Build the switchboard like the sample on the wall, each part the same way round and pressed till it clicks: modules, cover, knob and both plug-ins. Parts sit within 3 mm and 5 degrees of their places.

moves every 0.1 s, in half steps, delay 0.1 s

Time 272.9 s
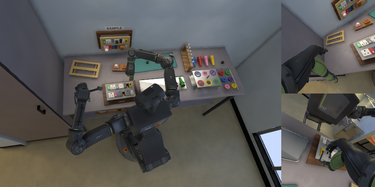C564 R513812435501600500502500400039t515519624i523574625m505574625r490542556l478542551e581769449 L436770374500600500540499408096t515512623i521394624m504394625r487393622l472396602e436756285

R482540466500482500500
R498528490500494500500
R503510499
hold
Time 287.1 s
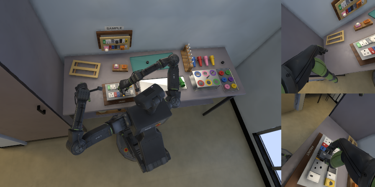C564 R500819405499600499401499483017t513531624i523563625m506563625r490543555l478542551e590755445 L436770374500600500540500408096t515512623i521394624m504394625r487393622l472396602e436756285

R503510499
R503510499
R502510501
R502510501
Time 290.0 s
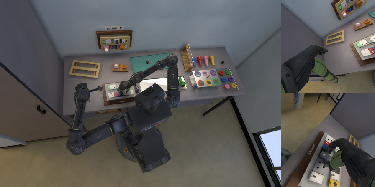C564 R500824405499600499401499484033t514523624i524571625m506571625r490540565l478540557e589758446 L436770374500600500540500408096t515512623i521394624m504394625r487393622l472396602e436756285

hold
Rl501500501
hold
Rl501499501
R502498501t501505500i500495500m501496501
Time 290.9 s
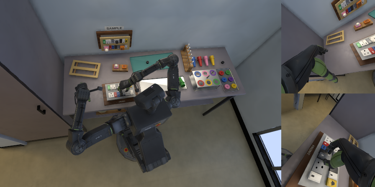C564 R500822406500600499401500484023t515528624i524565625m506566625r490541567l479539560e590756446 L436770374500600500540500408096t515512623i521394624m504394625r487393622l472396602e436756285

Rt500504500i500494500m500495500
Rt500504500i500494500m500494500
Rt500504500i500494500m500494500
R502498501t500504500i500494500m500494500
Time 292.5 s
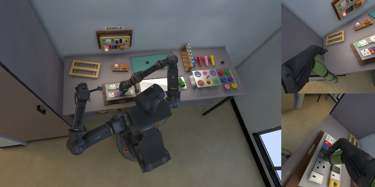C564 R500825406499600499401499484000t515540624i524549625m506549625r490540563l479539557e589758446 L436770374500600500540500408096t515512623i521394624m504394625r487393622l472396602e436756285

R504524502r500501498l500501499
R505528503t501509497i499497499m500498499l500501499
R505530503t501510497m500497499r500501498l500501498
R504526502t501511496i498496498m500497498r499501498
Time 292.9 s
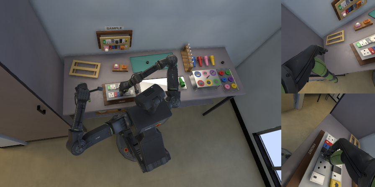C564 R500827405499600499401499484000t515539625i524547625m506548624r490541560l478541554e588759447 L436770374500600500540500408096t515512623i521394624m504394625r487393622l472396602e436756285

R504528502t501513495m500497498r499501498l500501498
R505534503r500501498l500501498
R506538505r500501498
R500500504500500500500
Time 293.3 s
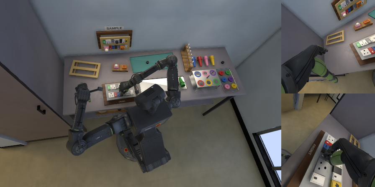C564 R500827405498600499401498484000t513538625i523547624m506547624r490542557l478542552e588759447 L437770374500600500540500408096t515512623i521394624m504394625r487393622l472396602e436756285

hold
Rt502511496m500498499
Ri499497499
Rt502511497
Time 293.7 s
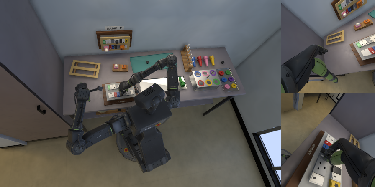C564 R499827406498600499401498484000t515541624i523548625m506548624r490543557l478542551e588759447 L436770374500600500540500408096t515512623i521394624m504394625r487393622l472396602e436756285

hold
R502488501t502509497i499497498m500498498
R502462501t501502499i500503500m500503500r500499502l500499501
R510448523500516500500t500494500i502511502m500509501r500498507l500499504
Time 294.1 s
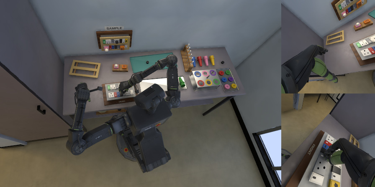C564 R499825406498600499401498484000t515542624i523550625m506549624r490543557l478542551e588759447 L436770374500600500540500408096t515512623i521394624m504394625r487393622l472396602e436756285

R529460565500542500500t500492501i501511501m500510501r500498505l501498505e552466486
R542478596500562500500i500507500
R548494611500572500500r500500502l500500502
R548504613498574499500t500498500r500500502l500500502
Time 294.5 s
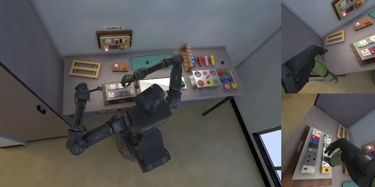C564 R506818421498600500402498517010t515535625i524560626m506560625r490541562l479540556e598753444 L436770374500600500540500408096t515512623i521394624m504394625r487393622l472396602e436756285

R547508614500576500500r500500502e535496493
R547508614501576498500r500500502e526496493
R548506615501574498500r500500502l500500501e516498495
R548506615501574498500e507502499
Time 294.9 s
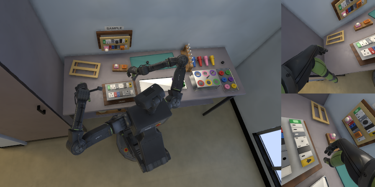C564 R515820445499600499426500567012t515533625i524560626m506560625r490540565l478540558e607753443 L436770374501600500540500408096t515512623i521394624m504394625r487393622l472396602e436756285

R548506615501576498500e496502503
R548508615500576500500e487504504
R548508615500576500500l501499501e478504507
R548508615501576498500e470508509
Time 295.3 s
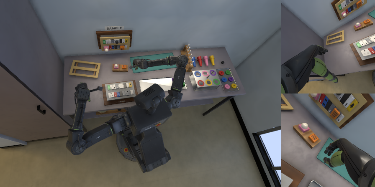C564 R525822470499600500473500596012t515533625i524560626m506560625r490541566l478540559e608754443 L436770374500600500540500408096t515512623i521394624m504394625r487393622l472396602e436756285

R548508613501574498500e463510510
R541508598500564500500
R531504575500550500500
R521502547501532498500
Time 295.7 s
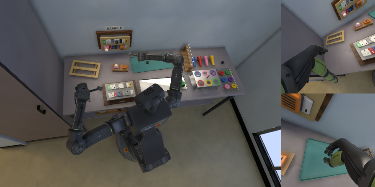C564 R535823492499600499523501597012t515533625i524560626m506560625r490540566l479539560e602756445 L436770375500600500540500408096t515512623i521394624m504394625r487393622l472396602e436756285

R510500519501514498500
hold
hold
hold
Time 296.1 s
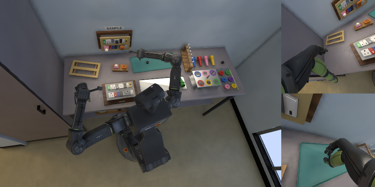C564 R536824496500600499533500594012t515533625i524560626m506560625r490540566l479539560e598757446 L436770375500600500540500408096t515512623i521394624m504394625r487393622l472396602e436756285

hold
hold
B498507504
B494518512
B489531521
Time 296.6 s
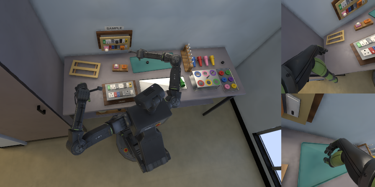C564 R535824496500600499532500595012t515533625i524560626m506560625r490540566l479539560e597757446 L436770374500600499541499409096t515512623i521394624m504394625r487393622l472396602e435756284

B485542528
B483549533
B482553536
B482553535
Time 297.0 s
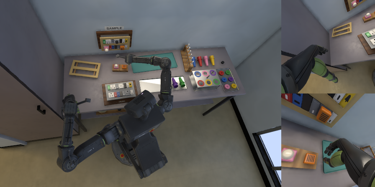C564 R506824479501600500523500597012t515533625i524560626m506560625r490540566l479539560e576757437 L418770348501600500549500413096t515512623i521394624m504394625r487393622l472396602e427757263

B482550533
B484543529
B488534523
B492523516
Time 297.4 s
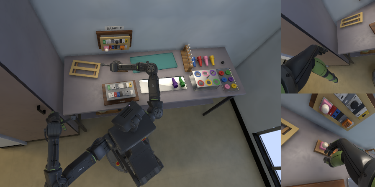C564 R477824459501600500514500599012t515533625i524560626m506560625r490540566l479539560e550757424 L402770320501600500557500418096t515512623i521394624m504394625r487393622l472396602e420756236

B497510507
B503508503
B511517503
B518532507
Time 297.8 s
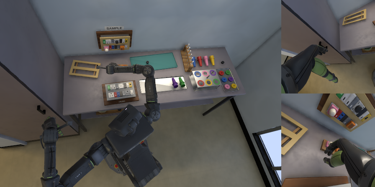C564 R471824455500600500512500599012t515533625i524560626m506560625r490540566l479539560e543758419 L400769315500600500559500419096t515512623i521394624m504394625r487393622l472396602e418755228

B523543510
B526549511
B526549511
B523544510
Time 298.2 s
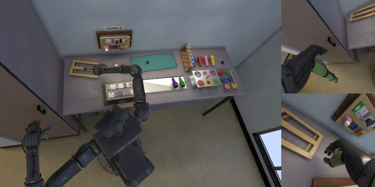C564 R443824450501600500509500600012t515533625i524560626m506560625r490540566l479539560e520757417 L376770308501600500561499421096t515512623i521394624m504394625r487393622l472396602e400757222

B518534508
B511520505
hold
hold
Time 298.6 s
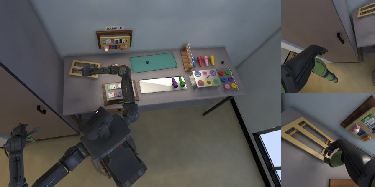C564 R426824447501600500507500600012t515533625i524560626m506560625r490540566l479539560e501757415 L361770303501600500563499422096t515512623i521394624m504394625r487393622l472396602e386755217

hold
hold
hold
hold
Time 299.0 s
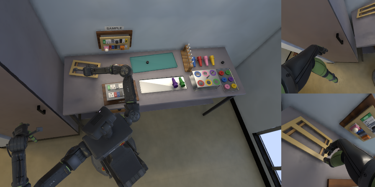C564 R429824447500600500507500600012t515533625i524560626m506560625r490540566l479539560e501757415 L364770304500600500563500422096t515512623i521394624m504394625r487393622l472396602e386756217

hold
hold
hold
R503498499i500501500
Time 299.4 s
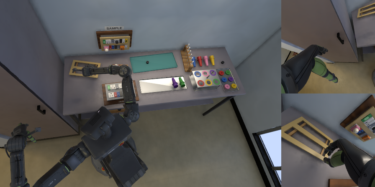C564 R428824447501600500507500600012t515533625i524560626m506560625r490540566l479539560e500757415 L363770303501600500563500422096t515512623i521394624m504394625r487393622l472396602e386756217

Rt500493501i500509502m499496497
Rt500478503i498525503m499485482
Rt500464501i495536500m499483464
Rt500464497i495534496m499490461
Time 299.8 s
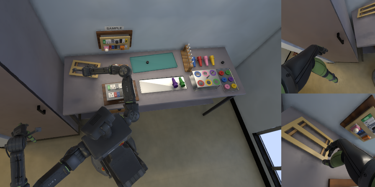C564 R427824447501600500507500600030t515519627i523578629m506549613r490540566l479539560e500757415 L363770303501600500563499422096t515512623i521394624m504394625r487393622l472396602e386756217

Rt500476496i493521495m501497473
Rm501501486
Rm501501493
hold
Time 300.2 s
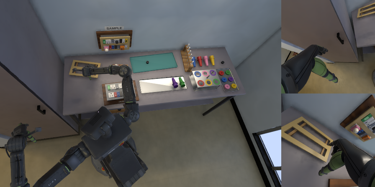C564 R427824447501600500507500600071t515489623i516606624m506543577r490540566l479539560e500757415 L363770303501600500563500422096t515512623i521394624m504394625r487393622l472396602e386756217

R499498506t500512501i499493501
R486498522t500516500i499488502
R468498540t500514497i500487501
R449496559t500510492i500487493
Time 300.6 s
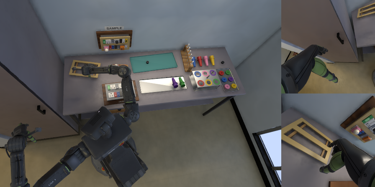C564 R425824450501600500507500600053t515501624i515596625m506544574r490540566l479539560e499758415 L363770303500600500563500422096t515512623i521394624m504394625r487393622l472396602e386756217

R440498572t501512485i500489489
R441506575t501511486i501489483
R447516567t501510491i501490489e415546476
R466528543i501497494
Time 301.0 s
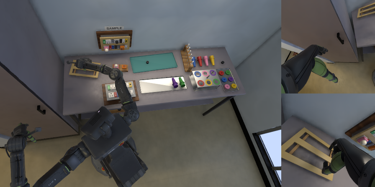C564 R412825465501600499507501600030t516516609i516579611m506544574r490540566l479539560e484766413 L363770304501600500563500422096t515512623i521394624m504394625r487393622l472396602e386756217

R484536521i500497499
R498526508t500500499i500498499
Rt500502499i501495499m500500498r500500498l500500498
Rt500499500i500499500m500500499r500499500l500501500
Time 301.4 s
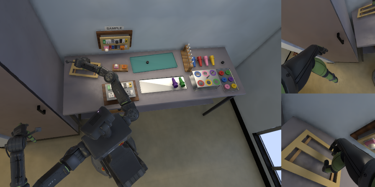C564 R408831470501600500507500600024t516520606i516574607m506544574r490540566l479539560e475773410 L363770304501600500563500422096t515512623i521394624m504394625r487393622l472396602e386756217

Rt500502500i500497500m500500499r500500499l500500499
Rt500499500i500499500m500500501r500500501l500500501
Rt500502499i500497499m500500499r500500499l500500499
Rt500499500i500501500m500500501r500500501l500500501
hold
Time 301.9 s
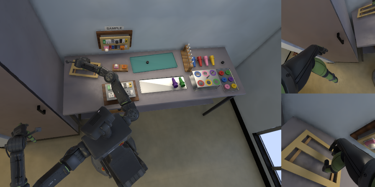C564 R408831470500600500507500600021t516522606i517571607m506544573r490540565l478539559e475773410 L363770303501600500563499422096t515512623i521394624m504394625r487393622l472396602e386756217

Rt500499501 L503498499
hold
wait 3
R501518498500502500500
R497540496
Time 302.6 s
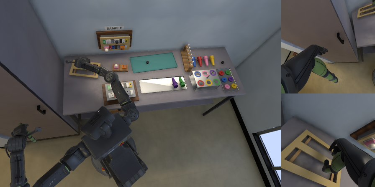C564 R408831470500600500507500600022t516521607i517572607m506544574r490540566l478539560e475773410 L363770303501600500563500422096t515512623i521394624m504394625r487393622l472396602e386756217

R496544498498500499500
R500534500
R503526499499500502500
R503524499
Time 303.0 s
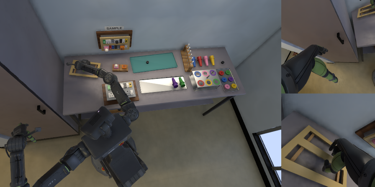C564 R408840469501600499507501600022t516521607i517572607m506544574r490540566l478539560e473778410 L362770304501600500563499422096t515512623i521394624m504394625r487393622l472396602e385756217

R503516499
R503510499
R503506499
hold
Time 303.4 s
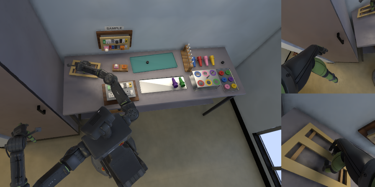C564 R408844469501600499507501600022t516521607i517572607m506544574r490540566l478539560e474780410 L363770303501600500563500422096t515512623i521394624m504394625r487393622l472396602e386756217

hold
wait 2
Rt501512500i501489501
R504498502
Rt501507500i500497500
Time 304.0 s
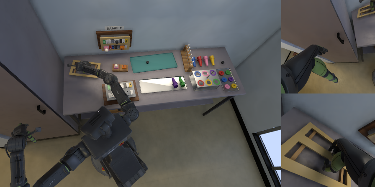C564 R408844469500600499508501600014t517526607i517567608m506544574r490540566l478539560e474781410 L363770303501600500563500422096t515512623i521394624m504394625r487393622l472396602e386756217

Rt500501498i500498497m500500499r500500499l501500499
Rt501507495i502492494m500500497r500500497l501500497
Rt501512493i503487492
Ri502488494m500500497r500500497l501500497
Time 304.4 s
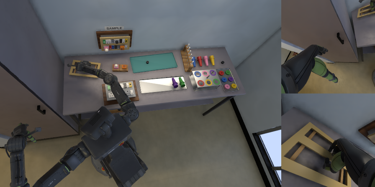C564 R408844469500600499508501600013t517527606i518566607m506544572r490540564l479539558e474781410 L363770304501600500563499422096t515512623i521394624m504394625r487393622l472396602e385756217

Rt501515494i502485494m500500497r500500497l501500497
Rm500500497r500500497
Rm500500497r500500497l500500498
Ri503485493m500500497r500500497l500500498
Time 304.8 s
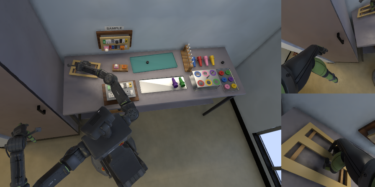C564 R408844469500600499507501600012t517527607i517566608m506544568r490540561l479539555e474781410 L363770303501600500563499422096t515512623i521394624m504394625r487393622l472396602e386756217

hold
Rm500500497r500501498l500501498
hold
hold
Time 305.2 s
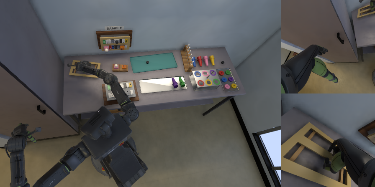C564 R408844469500600499508501600012t517527607i518566608m506544565r490540558l479540553e474781410 L363770303501600500563500422096t515512623i521394624m504394625r487393622l472396602e386756217

Rt501516493m500501498r499501499l500501499
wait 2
R503470499r500502499l500501500
R505440498500498500500
R518420491502482501500e542438515
